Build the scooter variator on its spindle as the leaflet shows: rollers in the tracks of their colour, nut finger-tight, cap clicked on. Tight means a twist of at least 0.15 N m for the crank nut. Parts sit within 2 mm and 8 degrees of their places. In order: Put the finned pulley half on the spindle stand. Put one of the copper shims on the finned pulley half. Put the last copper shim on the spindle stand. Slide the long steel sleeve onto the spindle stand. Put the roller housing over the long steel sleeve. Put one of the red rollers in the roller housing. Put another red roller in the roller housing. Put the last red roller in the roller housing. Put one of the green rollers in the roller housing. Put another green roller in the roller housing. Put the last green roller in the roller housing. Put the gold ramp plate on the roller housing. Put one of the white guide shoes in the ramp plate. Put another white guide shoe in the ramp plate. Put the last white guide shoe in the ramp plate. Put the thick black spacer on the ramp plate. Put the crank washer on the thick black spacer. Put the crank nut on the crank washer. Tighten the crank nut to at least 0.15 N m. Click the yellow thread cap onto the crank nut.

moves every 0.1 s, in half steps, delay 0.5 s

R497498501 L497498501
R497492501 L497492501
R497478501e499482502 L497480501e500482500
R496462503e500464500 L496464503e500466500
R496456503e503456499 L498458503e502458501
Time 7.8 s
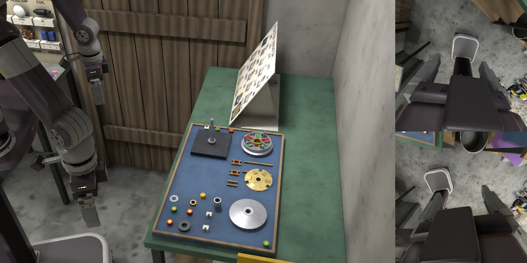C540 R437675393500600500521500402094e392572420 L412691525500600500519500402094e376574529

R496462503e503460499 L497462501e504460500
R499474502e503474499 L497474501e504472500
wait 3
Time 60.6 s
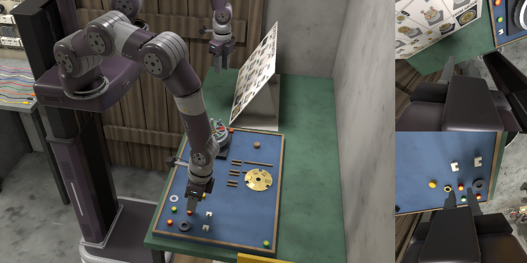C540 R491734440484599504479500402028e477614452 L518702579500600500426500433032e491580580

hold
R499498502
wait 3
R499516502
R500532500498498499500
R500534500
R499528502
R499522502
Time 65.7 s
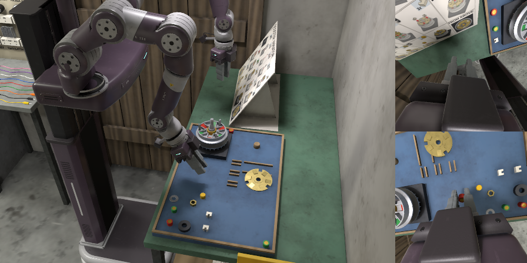C540 R501726474558580487479499402017e484614478 L520708570500600500432500427022e494586574

R505474569493498455500 L516552426498480499500
R501500539497498473500 L508544457499488497500
R500514516500498488500 L504530481
R499510506500498496500 L499514493
L498502499498500499500
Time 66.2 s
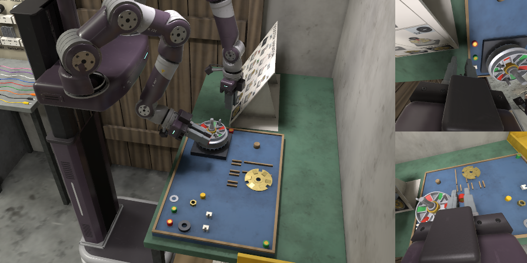C540 R506715502591534478477498403017e471634531 L526726544499600500454500411022e500607553

R496498500
hold
hold
R499510497
R499520497498502499500
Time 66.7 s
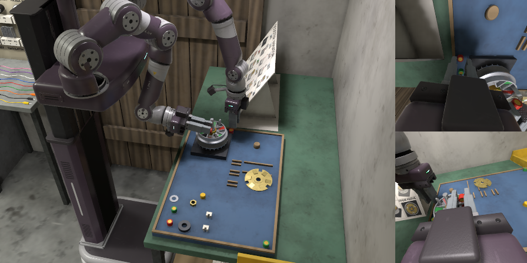C540 R507715509596517478478500402017e466641537 L528735536500600500461500408022e501614549

R497520498 L498498499
R496516500
R497508501
hold
hold
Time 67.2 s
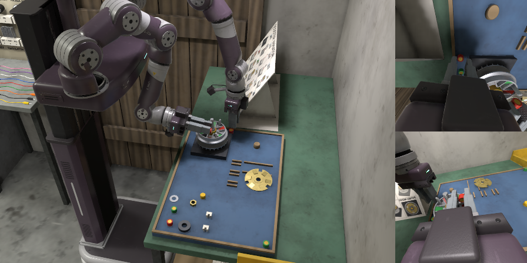C540 R507716509596517478478500402017e466642536 L528735536500600500461500408022e501614550

L498516499
L498532499
L498534499
L498526499
L498522499
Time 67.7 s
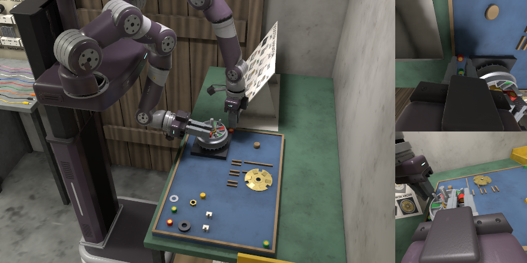C540 R507720509596516477477499403017e465646536 L528735536500600500461500408022e501614550

L498516499
L497508501
L498502499500500500490
hold
hold
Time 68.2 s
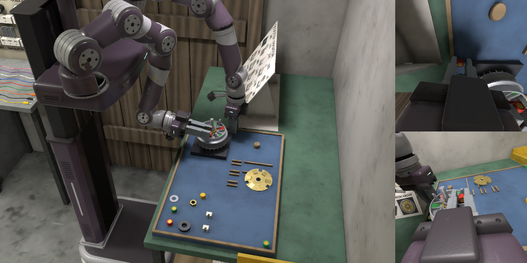C540 R507720509596516477477499403017e465646536 L528742536500600500461500408022e502620549

hold
R498500499500500500510 L498496499500500500493
R498498499500500500505 L498480499
R498494499 L498460499
R497480498 L497436501
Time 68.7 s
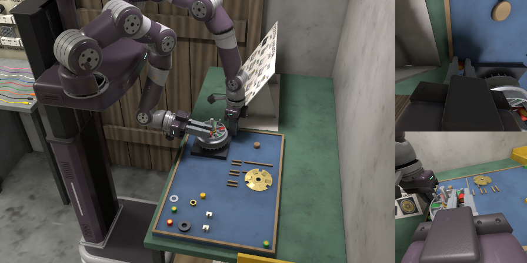C540 R507720509596516477477499403017e465646536 L528744536500600500461500408017e502623549

R494468490500500504506 L497422498499502497500
R487478458502504524500 L497424494494510483500
R478500421503506543500 L495434488486520467500
R469516400507504552500 L495454484480526454500
R464524393510502556500 L495474481479528447500
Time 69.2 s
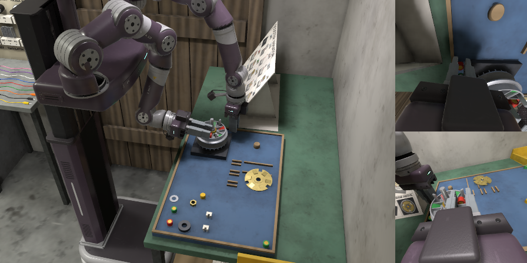C540 R507719509596517477477499403022e465645536 L528738536500600500461500408017e502619549

R464526393515500554500 L492484477481528444500
R464524395519498552500 L491484479480530441500
R460524395513500555500 L488484480475532447500
R456522393504504562500 L482484479467536456500
R456520395505504569500 L476486477458542469500
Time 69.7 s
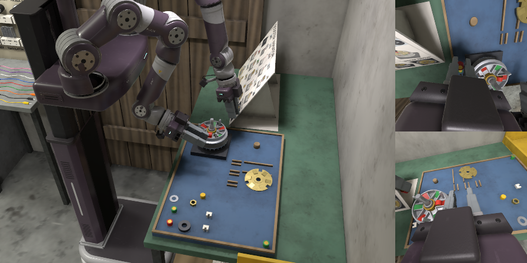C540 R501718492585547476476495403028e476631521 L528722533526596486448501415017e494601551

R457518400509504569500 L472486475451546482500
R462514412516502562500 L473486478452544487500
R465512419520502555500 L476486482457540487500
R473506430520500543500 L478488486463532488500
R486502455515500527500 L484492491473520492500
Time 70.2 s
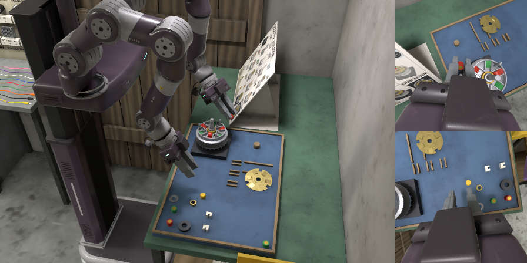C540 R491725463548586483477493403028e481612470 L524718527555569452427511432017e492607554

R490502474510500515500 L489496496482512495500
R487504482508502511500 L491496500487510495500
R489502478506500510500 L494496499487510495500
R492502477507500508500 L494496499487508495500
R492502477509500509500 L492496498489508496500
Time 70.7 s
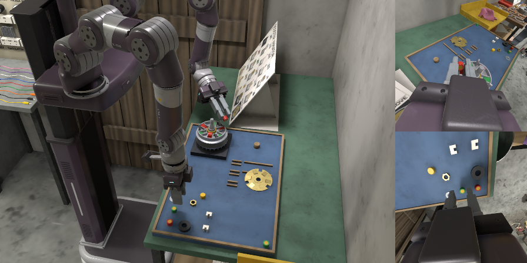C540 R482728441503600498479499402028e472602449 L518714521538537415409500459017e500623569

R489502478509500509500 L490496497489508496500
R488510480500500512500 L492502498489508496500
R489522482490498513500 L494514499490506497500
R495520488489498512500 L496516500492504498500
hold
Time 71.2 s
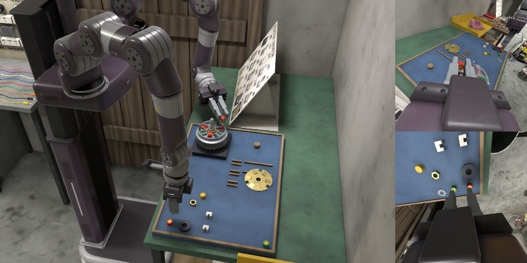C540 R479729435493600506479505402028e470605443 L516713520532524408406499467017e501630573

R500500500
R497498501498500499500 L496498503
hold
hold
hold
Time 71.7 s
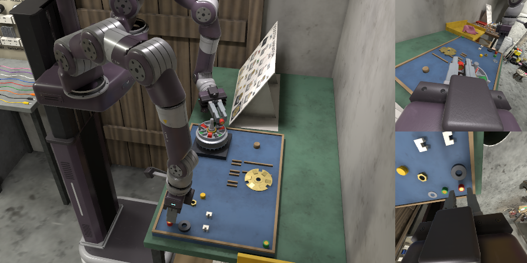C540 R477733430483598504479500402028e471610441 L515715519527515405404499472017e502638575

hold
hold
L498498503
hold
hold
L499502502
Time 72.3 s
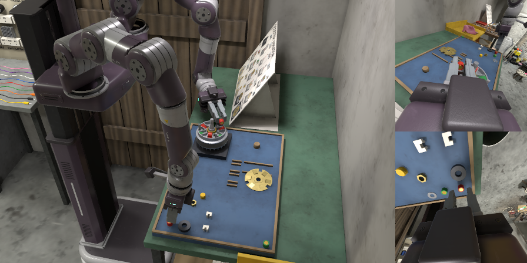C540 R477733430483598503479500402028e471611441 L515715519527515405404499472017e502638575

L501512503501498498500
L503522504502496497500
L501522503501496498500
L499516502
L497508501
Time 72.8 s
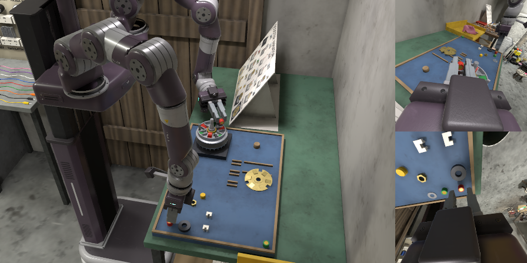C540 R477733430483598503479500402028e471611441 L515716519527515405404499472017e502638575

hold
hold
hold
R496516503
R495534504
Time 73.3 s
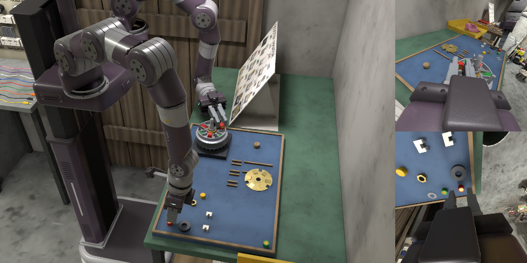C540 R477733430483598503479500402028e471611441 L515721520530515406405500470017e501643575

R495536504499498497500
R498528503
R499522502
R499516502500500500500
R497508501
R497502501500500500483 L499498502500500500510
